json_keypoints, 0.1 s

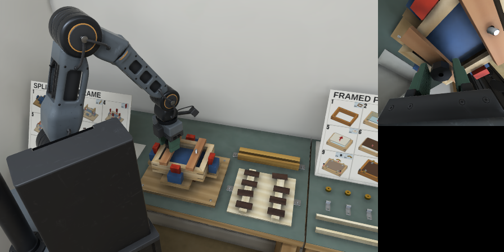R 79 -325 140, 0 0 -100, -99 -14 0, 43. Base. Camera -705 49 882, 68 -40 -61, -53 -85 -4
{"arm": {"points": [80.0, -324.5, 260.1, 110.4, -320.2, 140.0, 48.5, -329.1, 140.3]}, "base": [0.0, 0.0, 0.000]}

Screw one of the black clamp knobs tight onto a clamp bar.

{"arm": {"points": [79.1, -324.7, 260.1, 103.4, -305.9, 140.0, 54.2, -344.6, 140.3]}}
